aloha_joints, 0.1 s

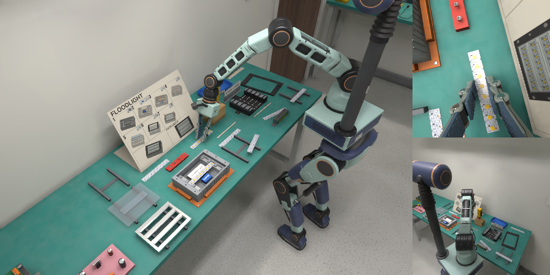R joints -46 54 -2 84 35 35 95, 416 495 24, -8 34 -94, 98 21 0, 21. Torso joints 368. Base. Camera -492 1201 1112, 56 -46 -69, -64 -77 -1
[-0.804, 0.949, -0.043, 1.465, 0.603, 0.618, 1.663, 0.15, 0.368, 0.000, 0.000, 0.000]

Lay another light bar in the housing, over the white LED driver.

[-0.806, 0.941, -0.045, 1.470, 0.601, 0.627, 1.668, 0.14, 0.368, 0.000, 0.000, 0.000]
